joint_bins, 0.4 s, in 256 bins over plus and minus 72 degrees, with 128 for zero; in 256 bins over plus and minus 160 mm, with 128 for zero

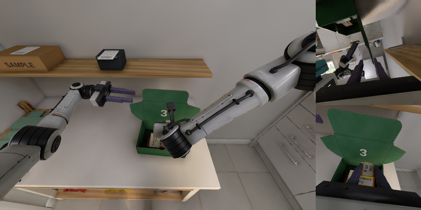R joints 105 10 -126 121 42 -79 130, 480 -57 936, 72 -5 -69, -7 -100 0, 44. L joints 57 18 -16 30 109 -105 78, 573 127 1027, -11 -99 -5, 99 -12 12, 39. Torso joints 403. Base. Head 0 44. Camera 152 0 1376, 72 0 -69, 0 -100 0

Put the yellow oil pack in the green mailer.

97 127 124 111 103 124 128 78 124 128 130 133 131 132 142 78 126 128 128 128 128 128
